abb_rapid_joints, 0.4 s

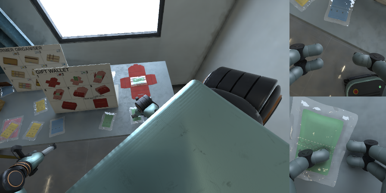R joints -21 -3 111 -6 -78 102, 347 -237 783, 20 -5 -98, -23 -97 1, 23, tips 0 -20 130, 12 19 130, -12 19 130. L joints -13 15 124 17 -75 87, 468 253 934, 56 -12 -82, -21 -98 0, 40, tips 0 29 130, 12 -28 131, -12 -28 131. Torso joints 803. Base. Camera 101 -45 1548, 37 -34 -86, -68 -74 0
T_ROB_R: MoveAbsJ [-20.9,-3.1,110.8,-5.7,-78.1,102.4], vmax, fine, tool0;
T_ROB_R: g_MoveTo 22.6;
T_ROB_R: Set_thumb [0.0,-20.3,129.6];
T_ROB_R: Set_index [11.5,19.4,130.5];
T_ROB_R: Set_middle [-11.5,19.4,130.2];
T_ROB_L: MoveAbsJ [-12.6,14.8,124.1,17.2,-75.3,86.8], vmax, fine, tool0;
T_ROB_L: g_MoveTo 39.9;
T_ROB_L: Set_thumb [0.0,29.2,129.8];
T_ROB_L: Set_index [11.5,-27.8,130.5];
T_ROB_L: Set_middle [-11.5,-27.8,130.5];
Set_torso [803.1];
Set_base [0.0,0.0,0.0];

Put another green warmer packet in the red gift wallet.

T_ROB_R: MoveAbsJ [-20.9,-2.9,110.4,-5.6,-77.7,102.5], vmax, fine, tool0;
T_ROB_R: g_MoveTo 14.2;
T_ROB_R: Set_thumb [0.0,-15.1,129.2];
T_ROB_R: Set_index [11.5,14.4,130.5];
T_ROB_R: Set_middle [-11.5,15.4,131.0];
T_ROB_L: g_MoveTo 40.1;
T_ROB_L: Set_thumb [0.0,29.1,129.8];
T_ROB_L: Set_index [11.5,-28.3,130.7];
T_ROB_L: Set_middle [-11.5,-28.3,130.7];
Set_base [0.1,0.2,0.0];
